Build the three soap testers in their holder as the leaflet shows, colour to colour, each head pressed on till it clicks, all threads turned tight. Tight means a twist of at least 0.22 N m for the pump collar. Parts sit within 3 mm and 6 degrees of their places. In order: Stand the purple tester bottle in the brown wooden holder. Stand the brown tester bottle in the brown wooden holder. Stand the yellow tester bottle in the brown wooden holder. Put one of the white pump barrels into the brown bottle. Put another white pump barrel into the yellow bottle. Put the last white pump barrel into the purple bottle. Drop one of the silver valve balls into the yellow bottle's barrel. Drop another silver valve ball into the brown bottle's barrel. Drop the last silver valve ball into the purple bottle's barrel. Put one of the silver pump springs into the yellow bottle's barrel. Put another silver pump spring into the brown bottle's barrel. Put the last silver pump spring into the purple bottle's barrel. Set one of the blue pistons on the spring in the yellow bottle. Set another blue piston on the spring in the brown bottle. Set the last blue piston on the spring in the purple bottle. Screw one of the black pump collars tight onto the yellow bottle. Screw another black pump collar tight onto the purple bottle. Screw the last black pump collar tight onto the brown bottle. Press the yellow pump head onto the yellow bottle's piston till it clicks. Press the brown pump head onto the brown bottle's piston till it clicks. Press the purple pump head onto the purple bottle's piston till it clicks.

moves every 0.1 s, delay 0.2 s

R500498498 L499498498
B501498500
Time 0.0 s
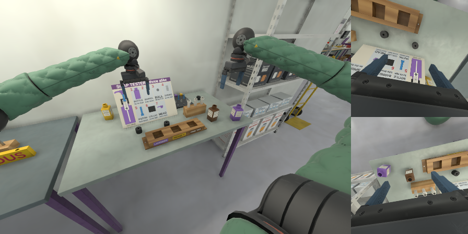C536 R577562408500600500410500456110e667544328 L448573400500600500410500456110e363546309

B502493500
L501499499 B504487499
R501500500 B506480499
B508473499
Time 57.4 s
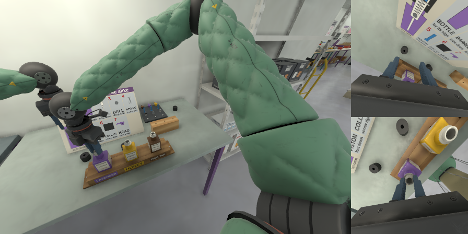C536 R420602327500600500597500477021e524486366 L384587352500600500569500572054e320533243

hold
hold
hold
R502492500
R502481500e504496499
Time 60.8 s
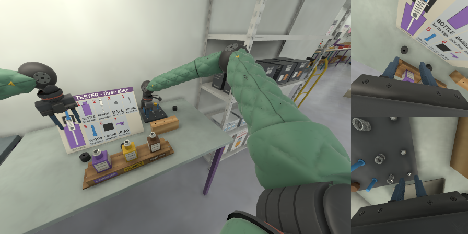C536 R448627428485598492545500411025e565522386 L383586352500600500569500572054e320533242

hold
R500498499
hold
hold
R501499499
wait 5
R502504498
R502510498
R502513498
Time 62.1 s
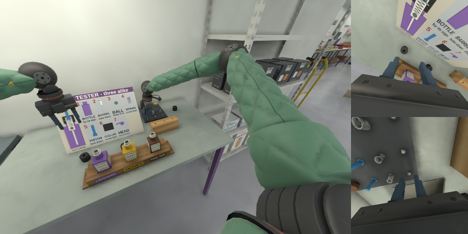C536 R448627427485598492545500411025e565522386 L383586352500600500569500572054e320533242

R501512499
hold
R501501500
hold
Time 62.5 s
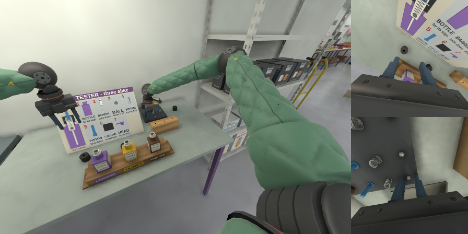C536 R448631427485598492545500411025e564525387 L383586352500600500569500572054e320534242

R501498499500501500484
R501498499
hold
hold
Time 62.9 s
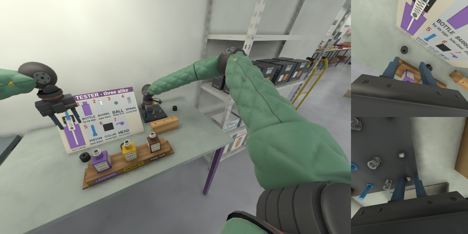C536 R448632427485598492545500411025e564525387 L383586352500600500569500572054e320533242

hold
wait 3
R503487496500499500500
R505476491500498500500
R512468475501496500500
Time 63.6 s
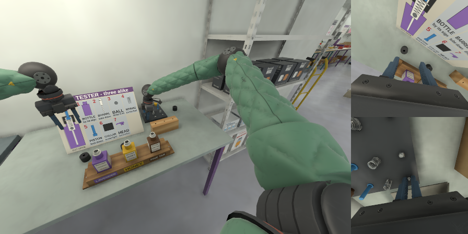C536 R448632427485598492544500410010e564525387 L383586352500600500569500572054e320534242

R519468457500493500500
R522468446500491500500e525482491
R520471443500490500500e521481490
R515472440500490500500
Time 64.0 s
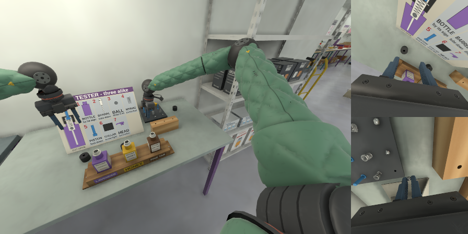C536 R453620414485599492551500414010e573517384 L383586351500600500569500572054e320533242

R510474439499490499500
R505475437499489499500
R501475437499489500500
R495475436499489500500e491486496
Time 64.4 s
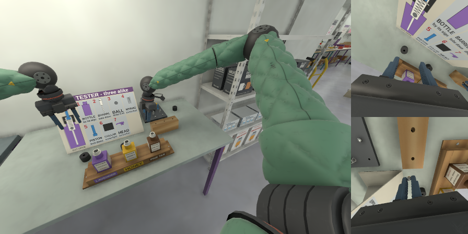C536 R458610393486599490561501421010e582508379 L383586352500600500569500572054e319534242

R490476436499489500500e482483496
R485479438500489500500
R480481439500489500500
R477485444499490500500
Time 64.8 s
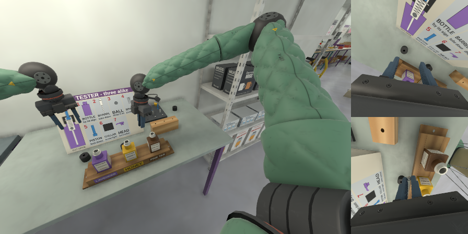C536 R456599364488599488574500433010e581500375 L383586352500600500569500572054e319533243

R478490452499492500500
R485499468499495500500
R492506482499497500500
R499506494
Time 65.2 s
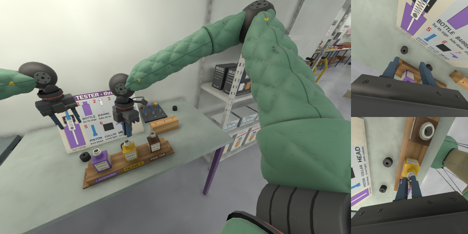C536 R447594342491599487583500443010e569493374 L383586352500600500569500572054e320534243

hold
R502499499500500501500
hold
hold
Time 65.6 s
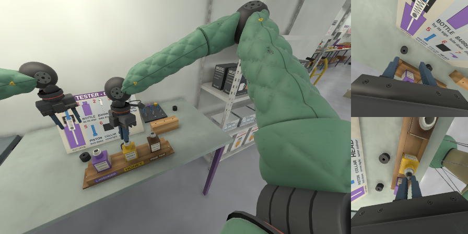C536 R446596340491599486583500445010e565493375 L383586352500600500569500572054e320533243

hold
hold
hold
hold
hold
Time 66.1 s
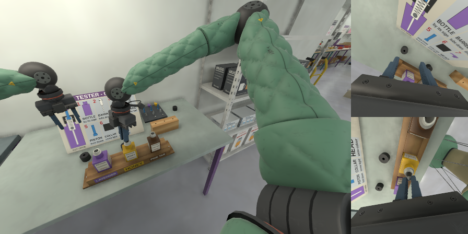C536 R446596340490598486583500445010e565493375 L383586352500600500569500572054e320534243

hold
R502499500
hold
hold
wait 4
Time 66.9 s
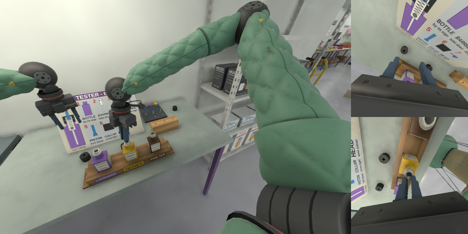C536 R446596340490598486583500445010e565493375 L383586352500600500569500572054e320534243

R501501499
R501503498
R501505499
R502505499500500500509
R502503500
hold
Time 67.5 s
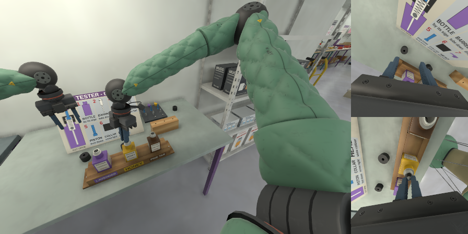C536 R446598340490598486583500445010e564494375 L383586352500600500569500572054e320534243

hold
hold
hold
R502492506
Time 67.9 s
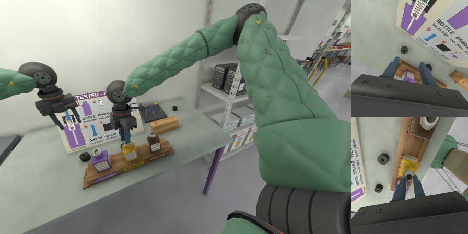C536 R446599340491598486583500445019e564495375 L383586352500600500569500572054e320534243

R504487516501500500500
R508493535502500499500e511507503
R511503552502500498503e512513506
R512510562502500498500e511518508
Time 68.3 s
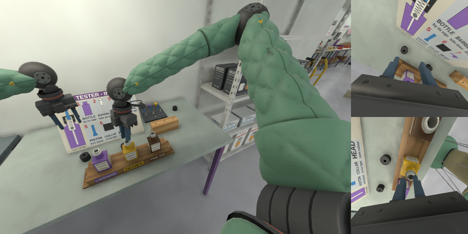C536 R446596343491599486583500445019e566494375 L383586352500600500569500572054e320534243

R513514566503500498500
R513516564504500498500
R513516562504500498500
R512517563504500499500
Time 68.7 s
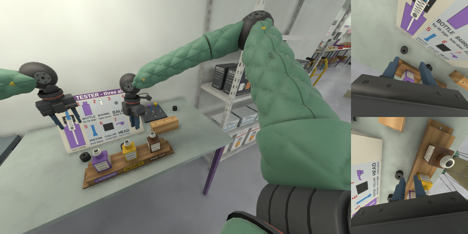C536 R450599364493599488583499445022e573500377 L383586352500600500569500572054e320534243

R512518562503500499500e496520509
R513520562503500498500
R512520561504500498500
R511522561504500498500
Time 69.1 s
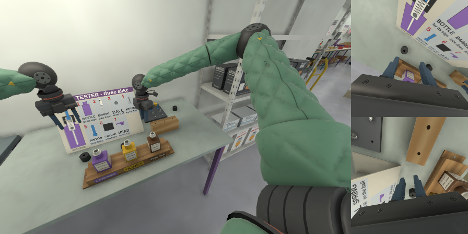C536 R455607391495600493583500445022e575507380 L383586352500600500569500572054e320534242

R511523560504500498500e491538514
R510523554e491540514
R510523546503500499500e488532511
R506519530
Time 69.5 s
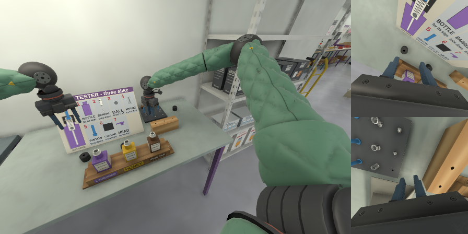C536 R460617420499600497584499445022e574517383 L383586352500600500569500572054e320533242

R503515514
R501507504
hold
R500498499
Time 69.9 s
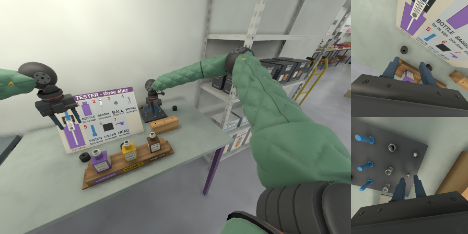C536 R462627434500600499583500445022e572525386 L383587351500600500569500572054e320533242

R500499499
hold
hold
hold
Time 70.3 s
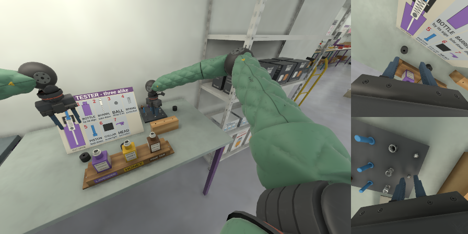C536 R462627434500600500584500445022e572526386 L383586352500600500569500572054e320534242

hold
hold
hold
R500498499
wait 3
R501504499
R501510499
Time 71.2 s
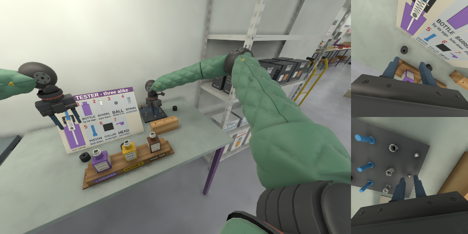C536 R462627434500600500584500445022e571526386 L383586352500600500569500572054e320534242

R500514499
R500512499
R501507499
hold
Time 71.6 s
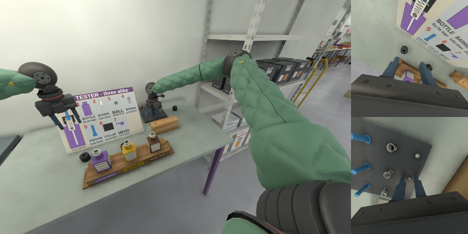C536 R462632434500600500584500445022e571528387 L383586352500600500569500572054e320534242

hold
R501498499500500500487
hold
hold
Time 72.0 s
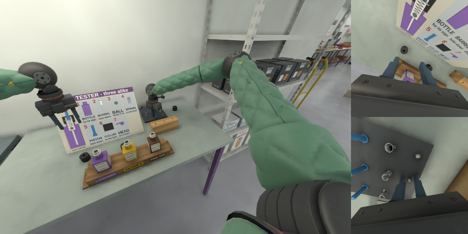C536 R462633434500600500584500445022e570529387 L383586352500600500569500572054e320534242

hold
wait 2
R501488498
R502477493
R504469477
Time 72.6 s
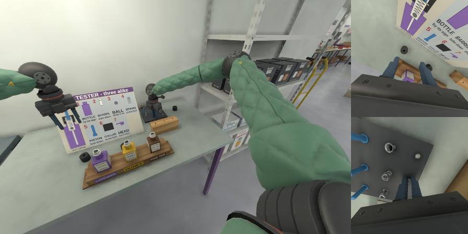C536 R462633434500600500584500445011e570529387 L383586352500600500569500572054e320534242

R506469461e510482494
R507468451e512479492
R508470446
R508472444
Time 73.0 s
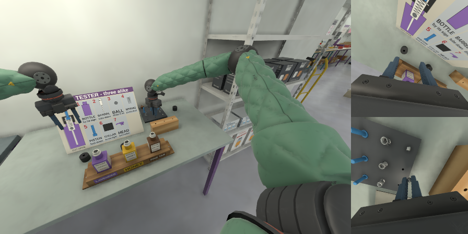C536 R463622425500600500584500445011e576522384 L383587351500600500569500572054e320533242

R508473446
R508475445e509484492
R508476444e506483492
R508476444
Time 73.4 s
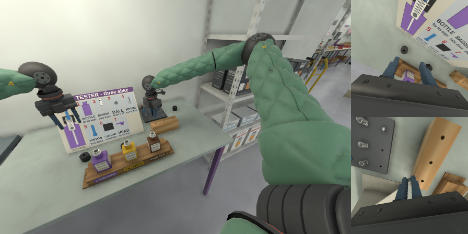C536 R466610403500600500584500445011e584512380 L383586352500600500569500572054e320534242

R508476442
R508478442
R508480442e500485493
R507485447
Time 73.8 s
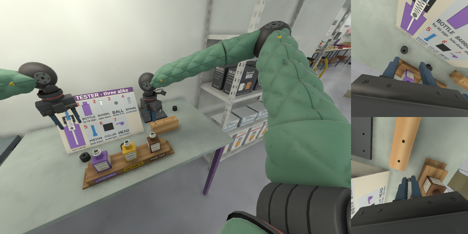C536 R470601380500600500584501445011e590505375 L383586352500600500569500572054e320534243

R506490454
R505499469
R503506484
R501506494
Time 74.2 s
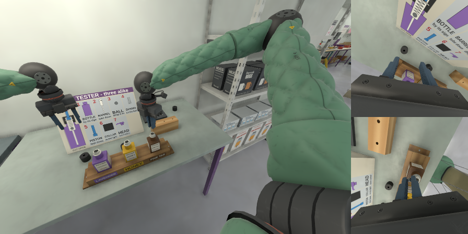C536 R472595360500600500584500445011e591498372 L383587352500600500569500572054e319534243

hold
hold
hold
hold
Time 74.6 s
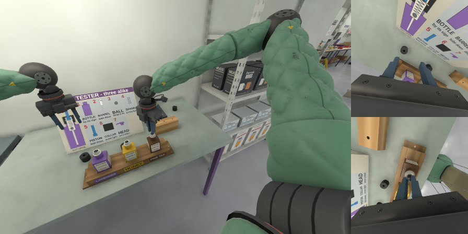C536 R473597354500600500584500445011e590499372 L383587352500600500569500572054e320534243

hold
hold
hold
hold
hold
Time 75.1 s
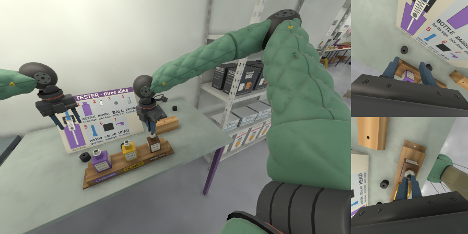C536 R473597354500600500584500445011e590499373 L383587352500600500569500572054e320534243

R501500500
hold
hold
R501498499
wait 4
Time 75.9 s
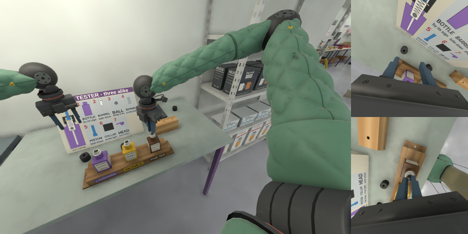C536 R473597354500600500584500445011e590499373 L383587352500600500569500572054e320534243

hold
R501501498
R501503497
R501505498
R501506499500500500509
hold
R501500499
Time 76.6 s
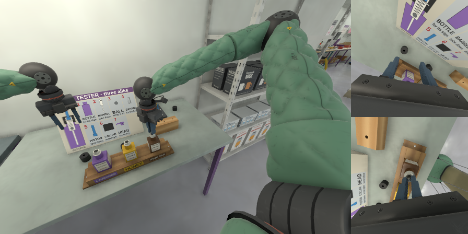C536 R473598354500600500584500445011e590499373 L383587352500600500569500572054e319534243

hold
hold
hold
hold
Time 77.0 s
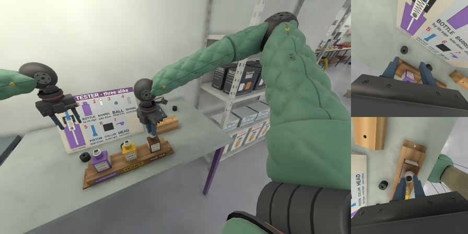C536 R473600354500600500584500445020e590500373 L383587352500600500569500572054e320534243

R501491504
R501485512e502498498
R502490531e504504500
R502502548e504513505
